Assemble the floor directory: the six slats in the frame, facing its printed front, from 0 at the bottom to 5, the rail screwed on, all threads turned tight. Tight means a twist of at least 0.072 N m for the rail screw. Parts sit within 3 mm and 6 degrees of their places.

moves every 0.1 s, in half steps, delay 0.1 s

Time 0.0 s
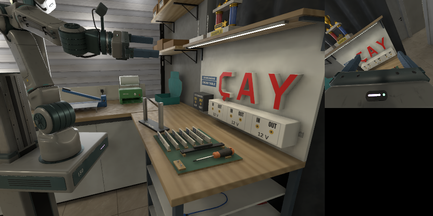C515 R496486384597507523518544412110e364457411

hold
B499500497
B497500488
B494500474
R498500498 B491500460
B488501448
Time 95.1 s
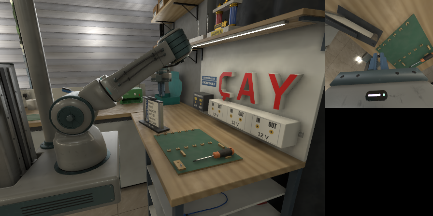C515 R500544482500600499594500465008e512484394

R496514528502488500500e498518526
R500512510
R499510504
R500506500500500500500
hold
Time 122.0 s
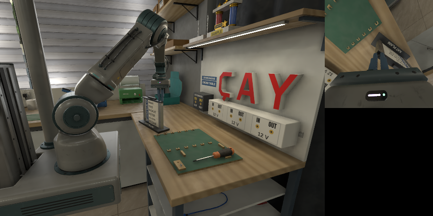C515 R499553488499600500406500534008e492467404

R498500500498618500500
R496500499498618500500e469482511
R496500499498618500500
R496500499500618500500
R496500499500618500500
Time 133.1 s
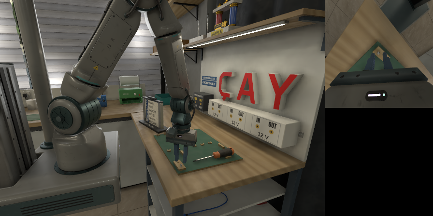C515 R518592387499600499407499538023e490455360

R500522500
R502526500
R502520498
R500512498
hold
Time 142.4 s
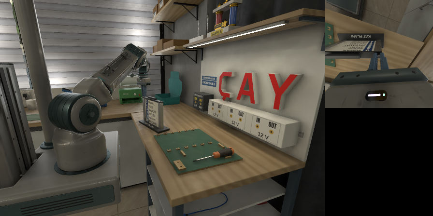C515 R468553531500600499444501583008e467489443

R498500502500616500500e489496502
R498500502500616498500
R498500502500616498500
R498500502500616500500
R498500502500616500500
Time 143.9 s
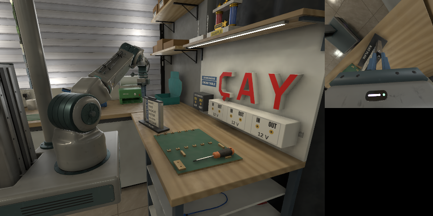C515 R468553531500600499522501598014e463488444

R500500498500382500500
R500500500500382502500
R500500500500382502500
R500500500500380502500
R500500498500380500500
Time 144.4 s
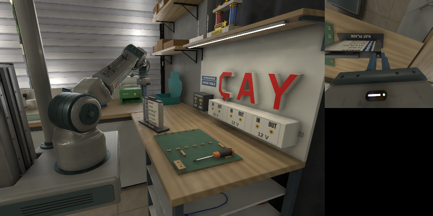C515 R468553531500600499427501569014e467490444

R500498500500382500500
R500498500500382500500e517514498
R500500500500382502500
R500502498500382502500
R500500500502382500500
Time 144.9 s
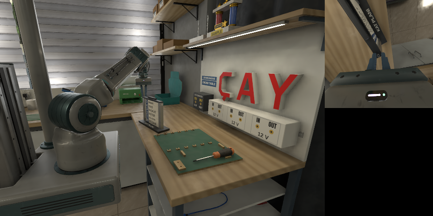C515 R468553531500600499404500472014e471493444

R500500498500380500500
R500500498500380500500
R500500500500382500500
R500498500500382500500e512514501
R500498500500382502500
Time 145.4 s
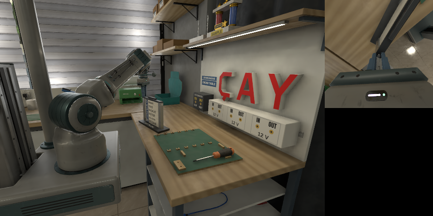C515 R468553531500600499475499403014e473495444

R502500500500382502500
R500500500500382500500
R498500498500396500486
R498500498500472500500
R500500502502558500500e500498498
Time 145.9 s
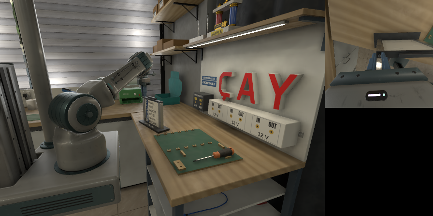C515 R468553531501600499569499427010e475497444

R500500502500608500500
R500500502500618500500
R500500502500620498500
R500500502500620498500
R500500502500620498500e494494499
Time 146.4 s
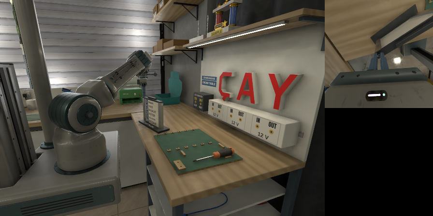C515 R468553531500600499499499400008e474496444

R500500502500620498500
R500500502502620500500
R498500500502618500500
R498500500500618500500
R498500500500618500500
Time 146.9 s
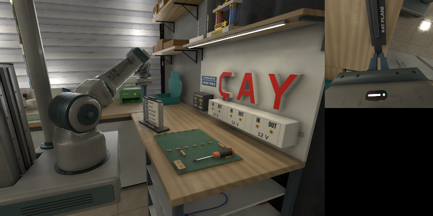C515 R468553531500600500413500451008e472493443

R498500500500618498500
R498500500500618500500e489492504
R498500500500620500500
R498500500500620500500
R498500500500618500500
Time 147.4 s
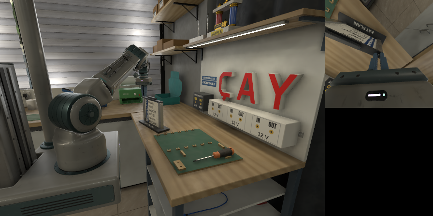C515 R469553531500600499413500550008e468490443

R496500501500618500500e489496502
R496500501500618500500
R496500501500618500500
R496500501500618500500
R496500501500618500500
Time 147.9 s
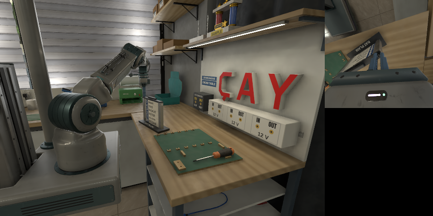C515 R469553531500600499499501600008e465488444

R496500501500620500500
R496500501500620500500
R498500502500618500500e487496501
R497500503500610498500
R497500503500572498500
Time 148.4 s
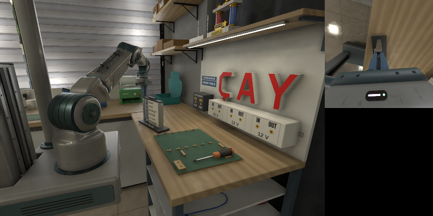C515 R469553531500600499586501551008e461487444

R497500503502530500500
hold
hold
R500500500500500500500
hold
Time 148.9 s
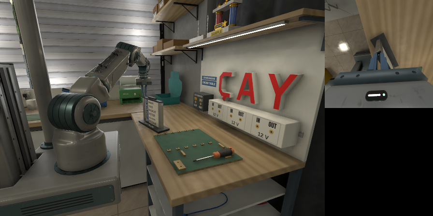C515 R469553531500600499598500521008e459486444

hold
hold
R498500502500452500510
R495500503502406500506
R498500502502382500500
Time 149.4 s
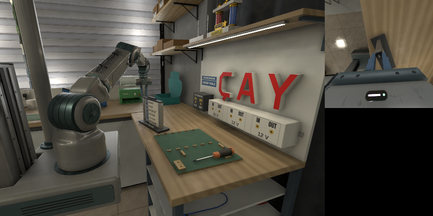C515 R468553531500600499592500540018e460486444

R502498498500382500500
R502498498500382500500
R500500500500380502500
R500500500500380502500e521512499
R500500498500382500500
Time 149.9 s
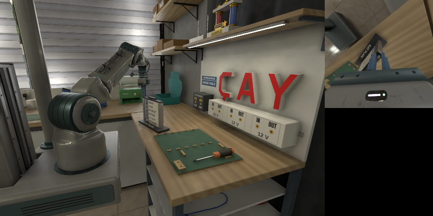C515 R468553531500600499512501599014e463487444

R500500500500382500500
R500498500500382500500
R500500500500382502500
R502500498500382500500
R500500498500380500500e518514500
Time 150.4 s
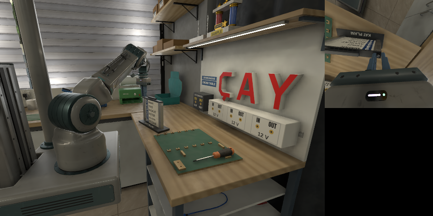C515 R468553531500600499421500561014e467489443

R498500500500380500500
R500500500500382500500
R500500500500382500500
R500500498500382500500
R500500498500382500500
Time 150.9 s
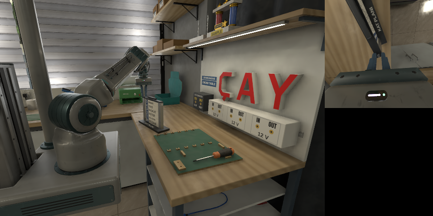C515 R468553531500600500407500462014e470492443

R502498498500382500500
R500498500500380500500e512514503
R498500500500380500500
R500502500500382500500
R502500498500382500500
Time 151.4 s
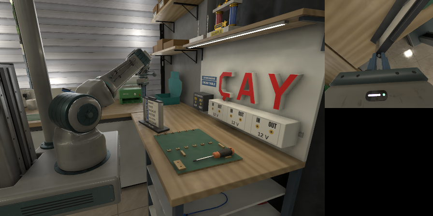C515 R468553531500600499486499401014e473495444

R500498500500382502500
R500500500500382502500e509516504
R500500500500396500486
R500500500500472498500
R498500502500558498500
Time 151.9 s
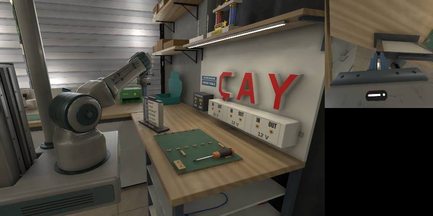C515 R468553531500600499572499431008e475498444

R498500502500608500500
R498500502502620500500e496492499
R498500502500620500500
R498500502500620500500
R498500502500620498500
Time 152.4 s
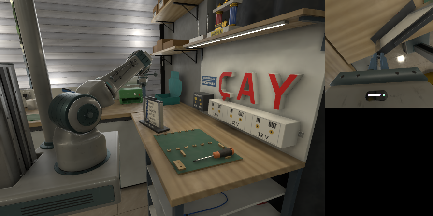C515 R468553531500600499489499401008e474496444

R498500502500620498500
R498500502500620500500e492490498
R498500502502620500500
R498500502502620500500
R498498502500620498500
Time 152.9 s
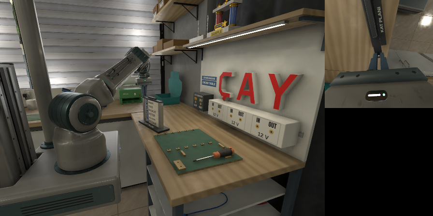C515 R468553531500600499408500460008e471493443

R498498502500618500500e487492501
R498498502500618500500
R498498502500620500500
R498498502500620498500
R498498502500618498500e490492500
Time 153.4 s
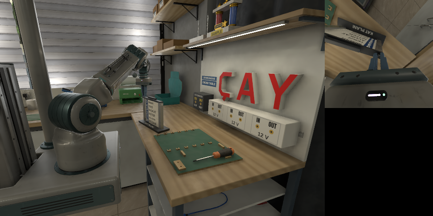C515 R468553531500600499419501559008e468490444

R498498502500618498500
R498498502502620500500
R498498502502620500500
R498498502500618500500
R498498502500618500500
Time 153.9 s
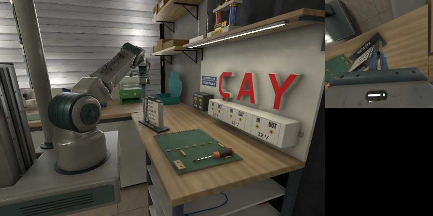C515 R468553531500600499510501600008e465488444

R498498502500618498500
R498498502500618498500
R498498502500620498500e487496501
R498498502502604500510
R498498502502526500506
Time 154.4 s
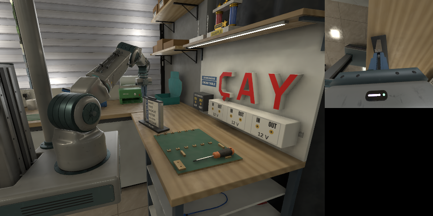C515 R469553531500600498591500543009e460487444

R500498500500442500500
R500500498500392500500
R502500498500382500500
R500500498500380500500
R500500500500382502500
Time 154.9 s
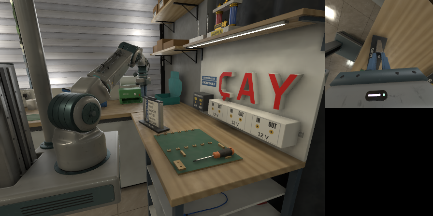C515 R468553531501600499551501586014e462487444

R502500500500382502500e521512499
R502500500500382502500
R500500498500380500500
R498500500500380500500
R498500500500382500500
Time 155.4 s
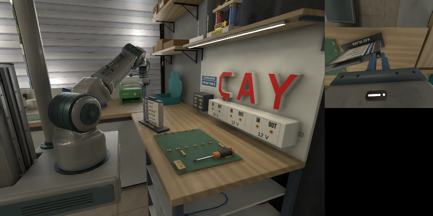C515 R468553531500600499451501587014e466489444

R500500500500382502500
R502500498500382502500e519512498
R500500498500382500500
R500498500500382500500
R500500500500380500500
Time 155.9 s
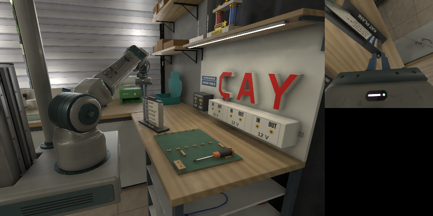C515 R468553531500600499400500503014e469491443

R500500500500380502500
R500500498500382502500e515514499
R500498498500382500500
R500500500500382500500
R500500500500382500500
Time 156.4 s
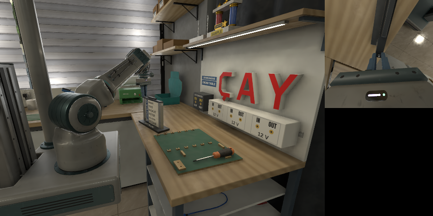C515 R468553531500600499447499415014e472494444

R500500500500382500500e512514501
R500500498500380502500
R500500498500380502500
R500500500502382502500
R500498500502382500500
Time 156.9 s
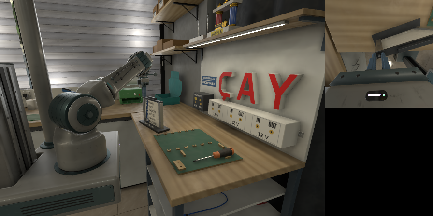C515 R468553531500600499546499411014e475497444

R500500500500382500500
R500500500500388500500e508514502
R500500500500428500500
R502498498500470500500
hold
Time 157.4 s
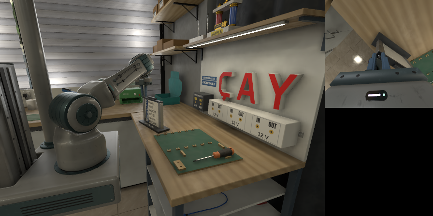C515 R468553531500600499597499475014e476499444

R498500500
hold
R500500500500526500486
R500500500500570500500
R498500500500604500500
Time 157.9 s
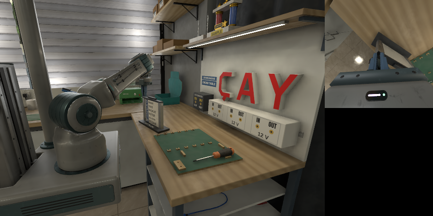C515 R468553531500600499593499464008e476499444

R498498500500616500500
R498498500500618500500e494492499
R498498500500618498500
R498498500500618498500
R498498502500618498500
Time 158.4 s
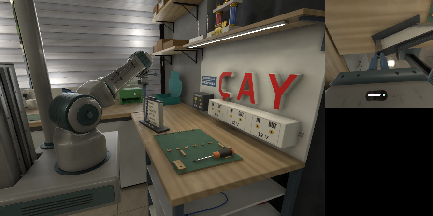C515 R469553531500600499519499402008e474497444

R498498502500620500500e492492500
R498498502500620500500
R498498502500618500500
R498498502500618500500
R498498502500618500500
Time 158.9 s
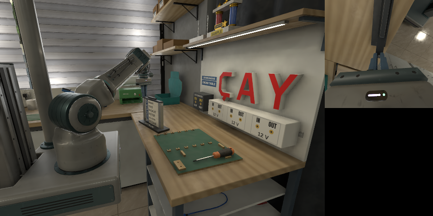C515 R469553531500600499425499434008e472494444

R498498502502618498500e494490499
R498498502500618498500
R498498502500620500500
R498498502500620500500
R498498502502618498500
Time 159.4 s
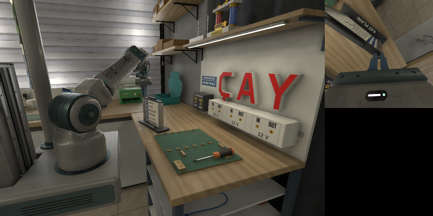C515 R468553531500600499405500531008e469491444

R498498502502618498500
R498498502500618498500
R498498502500618500500e489496504
R498498502500618500500
R498498502502620500500
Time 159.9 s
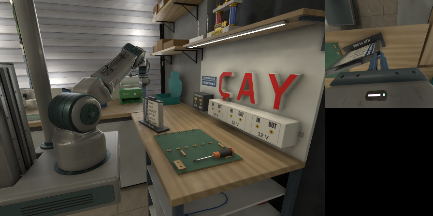C515 R468553531500600499478501598008e466489444

R498498502500620498500
R498498502500618498500
R498498502500618500500
R498498502502618500500
R498498502500618498500e488496499
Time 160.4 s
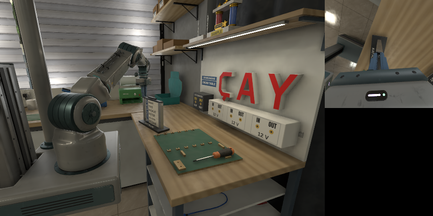C515 R468553531500600499573501568008e461487444

R498498500500570498510
R498498500500482500506
R498498500502410502500
R502500500502384502500
R502500498500380500500
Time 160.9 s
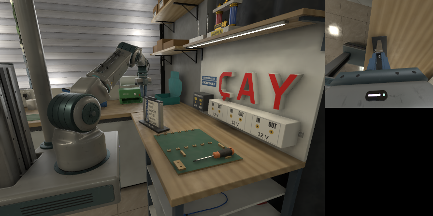C515 R468553531500600499575501566014e461487444

R500500500500382500500
R500500500500382500500
R502500498500382502500
R500500498500380500500e521510499
R500500500500380500500
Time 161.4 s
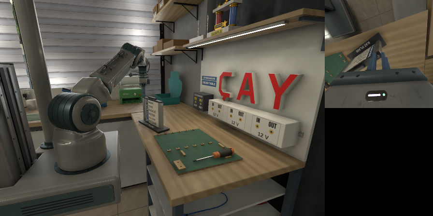C515 R468553531500600499481501598014e464488444

R500500500500382500500
R500500500500382502500
R500500498500382502500
R500498498500382500500
R500498500500382500500
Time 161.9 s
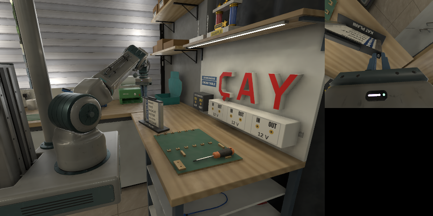C515 R468553531500600499406500534014e468491444

R500500500500380500500e516514502
R500500500500380500500
R500500498500382500500
R500498498500382502500
R500500500500382502500
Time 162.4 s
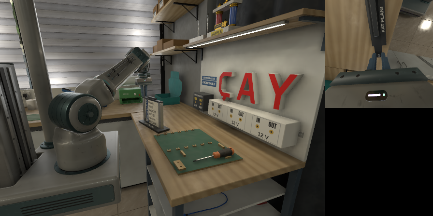C515 R468553531500600499423500436014e472493444

R502502500500382500500
R500500500500382500500e511514498
R498498498500380500500
R500500500500380502500
R500500500500382500500
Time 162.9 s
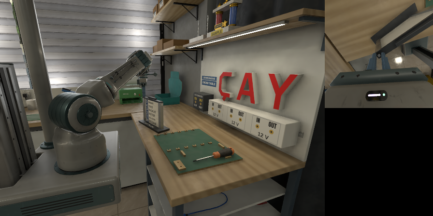C515 R468553531500600499517499401014e474496444

R500500500502382500500
R500498498502430500486e510506500
R500500498500518500500
R500500500500590500500
R500500502500616500500
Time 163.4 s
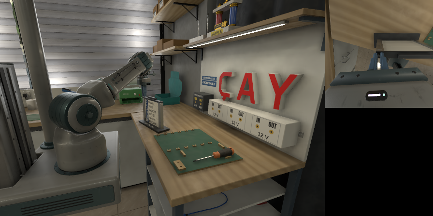C515 R468553531500600499557499418008e475497444

R500500502500620500500e494494501
R500500502500620500500
R500500502500618500500
R500500502500618498500
R500500502500618498500
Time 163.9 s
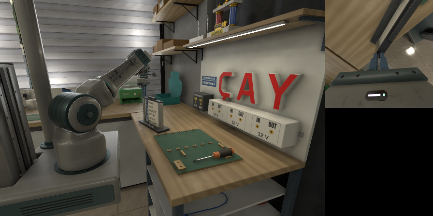C515 R468553531500600499458499409008e473495444

R498500502500620498500
R498500502500620500500e492494500
R498500502500618500500
R498500502500618500500
R498500502500618500500
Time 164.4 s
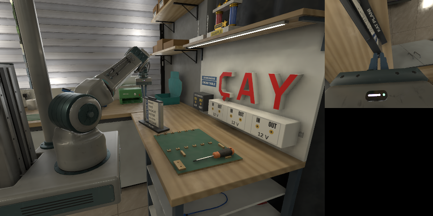C515 R468553531500600499401500490008e471492444

R498500502500618498500
R498500502500618498500
R498500502500620498500e493494496
R498500502502620500500
R498500502502618500500
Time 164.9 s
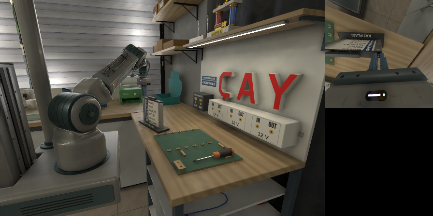C515 R469553531501600499441501581008e467490444

R498500502500618500500
R498500502500618500500
R498500502500618500500
R498500502500618498500
R498500502500620498500
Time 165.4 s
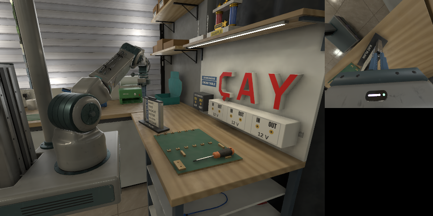C515 R469553531500600499539501592008e464488444

R498500502502620498500
R498500502502618498500
R498500502500592498500e492496500
R498500502500550500500
hold
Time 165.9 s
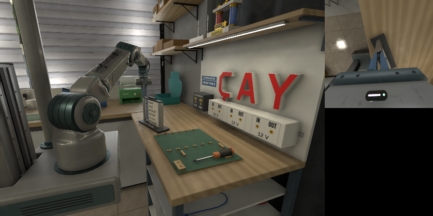C515 R469553531501600499597500524008e460486444

hold
hold
R498500502502452500510
R498500502502406502507
R498500502500382502500
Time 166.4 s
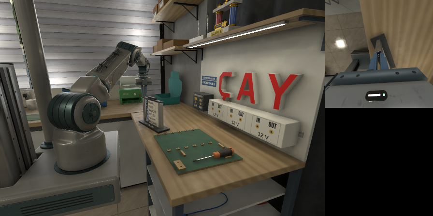C515 R469553531501600499592500539008e460486444

R498500502500380502500
R498500502500378500500
R500500500500378500500
R500500498500380502500e521512497
R500500498500382502500
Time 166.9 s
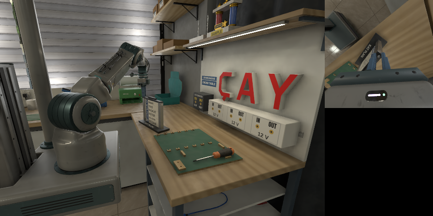C515 R468553531501600499512501599015e463487444

R502500498500382502500
R500498500500382500500
R500500500500380500500
R500500500500380500500
R500500498500382502500e518512500
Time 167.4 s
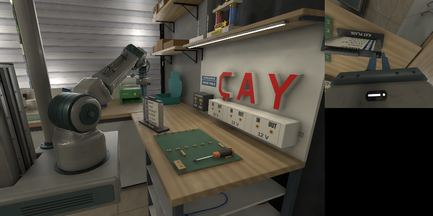C515 R468553531500600499420501560015e467490444

R500498500500382502500
R502500500500382500500
R500500500500382500500
R498500498500382500500
R500498498500380502500e515514499
